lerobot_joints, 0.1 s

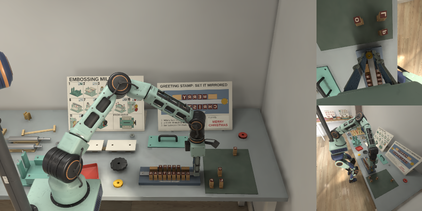R joints 29 60 -53 89 54 59 167, 287 -491 852, 0 0 -100, -100 -9 0, 23. Torso joints 358. Base. Camera -854 -426 2015, 81 7 -58, 5 -100 -4
{"j1.pos": 28.8, "j2.pos": 59.9, "j3.pos": -52.9, "j4.pos": 89.4, "j5.pos": 53.8, "j6.pos": 58.7, "j7.pos": 167.4, "grip.pos": 17, "t1.pos": 357.6, "forward.pos": 0.0, "left.pos": 0.0, "turn_left.pos": 0.0}

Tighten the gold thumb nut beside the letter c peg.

{"j1.pos": 28.8, "j2.pos": 59.8, "j3.pos": -52.8, "j4.pos": 89.4, "j5.pos": 53.8, "j6.pos": 58.7, "j7.pos": 167.0, "grip.pos": 28, "t1.pos": 357.6, "forward.pos": 0.0, "left.pos": 0.0, "turn_left.pos": 0.0}
